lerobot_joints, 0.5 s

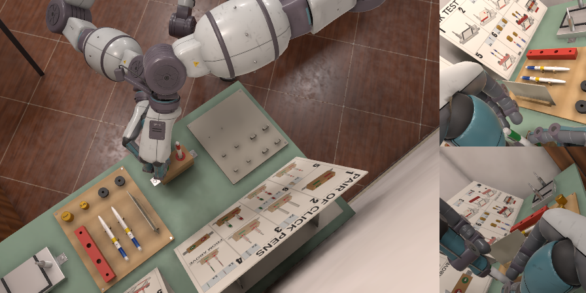R joints 79 28 -51 110 -9 -60 138, 879 24 874, 66 71 -25, 73 -68 0, 0, tips 22 44 153, 24 69 155, 9 55 79. L joints 147 28 -109 92 73 -67 74, 883 34 940, -1 -1 -100, -100 -8 1, 25, tips 21 -35 154, 34 -81 155, 9 -80 154. Torso joints 270. Base. Camera 1156 226 1838, -34 -5 -94, -17 99 0
{"right_j1.pos": 78.9, "right_j2.pos": 27.6, "right_j3.pos": -51.3, "right_j4.pos": 109.7, "right_j5.pos": -8.9, "right_j6.pos": -59.9, "right_j7.pos": 137.8, "right_grip.pos": 0, "right_thumb_x.pos": 22.0, "right_thumb_y.pos": 43.9, "right_thumb_z.pos": 152.6, "right_index_x.pos": 24.4, "right_index_y.pos": 68.9, "right_index_z.pos": 155.1, "right_middle_x.pos": 8.8, "right_middle_y.pos": 55.5, "right_middle_z.pos": 79.5, "left_j1.pos": 147.2, "left_j2.pos": 28.1, "left_j3.pos": -108.7, "left_j4.pos": 91.7, "left_j5.pos": 73.2, "left_j6.pos": -66.9, "left_j7.pos": 73.6, "left_grip.pos": 21, "left_thumb_x.pos": 21.1, "left_thumb_y.pos": -35.3, "left_thumb_z.pos": 153.7, "left_index_x.pos": 33.6, "left_index_y.pos": -80.5, "left_index_z.pos": 154.8, "left_middle_x.pos": 9.0, "left_middle_y.pos": -80.0, "left_middle_z.pos": 154.4, "t1.pos": 270.4, "forward.pos": 0.0, "left.pos": 0.0, "turn_left.pos": 0.0}

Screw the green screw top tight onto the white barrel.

{"right_j1.pos": 79.0, "right_j2.pos": 27.5, "right_j3.pos": -51.4, "right_j4.pos": 109.6, "right_j5.pos": -8.8, "right_j6.pos": -59.9, "right_j7.pos": 137.8, "right_grip.pos": 0, "right_thumb_x.pos": 22.7, "right_thumb_y.pos": 50.8, "right_thumb_z.pos": 151.0, "right_index_x.pos": 25.4, "right_index_y.pos": 61.7, "right_index_z.pos": 153.3, "right_middle_x.pos": 8.8, "right_middle_y.pos": 55.5, "right_middle_z.pos": 79.3, "left_j1.pos": 146.3, "left_j2.pos": 13.1, "left_j3.pos": -110.4, "left_j4.pos": 75.9, "left_j5.pos": 81.0, "left_j6.pos": -99.5, "left_j7.pos": 120.7, "left_grip.pos": 21, "left_thumb_x.pos": 21.1, "left_thumb_y.pos": -35.4, "left_thumb_z.pos": 153.7, "left_index_x.pos": 33.6, "left_index_y.pos": -81.1, "left_index_z.pos": 154.8, "left_middle_x.pos": 9.0, "left_middle_y.pos": -80.1, "left_middle_z.pos": 153.9, "t1.pos": 270.0, "forward.pos": -0.2, "left.pos": 0.0, "turn_left.pos": 0.0}
